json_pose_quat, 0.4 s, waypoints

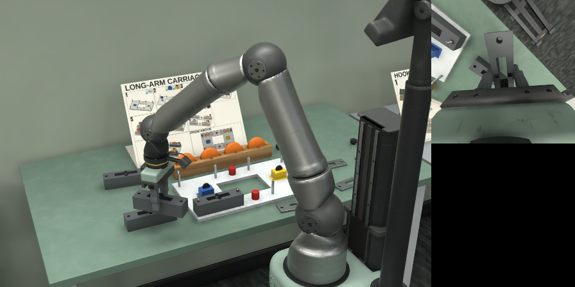R 333 -341 115, 0 0 -100, 70 72 0, 42. Base. Camera 704 950 959, -35 -82 -45, -92 40 -3
{"arm": {"position": [0.333, -0.341, 0.115], "rotation": [0.001, 0.377, 0.926, -0.002], "gripper": 0.042}, "base": [0.000, 0.000, 0.000]}

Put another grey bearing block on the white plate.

{"arm": {"position": [0.255, -0.348, 0.147], "rotation": [-0.001, 0.564, 0.826, 0.002], "gripper": 0.032}}
